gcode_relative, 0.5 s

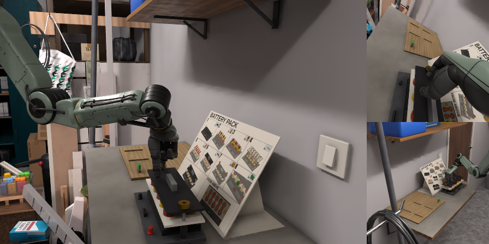R 304 -510 119, 0 0 -100, 94 35 0, 23, tips 20 26 149, 20 84 149, 8 53 90, -13 49 80. Base. Camera -422 -1007 453, 85 49 -20, 50 -87 2

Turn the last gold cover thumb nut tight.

G91 G1 X24.0 Y22.7 Z-0.3 A0.0 B0.0 C0.0 S22.8
M100 (index) -0.5 -0.1 0.3
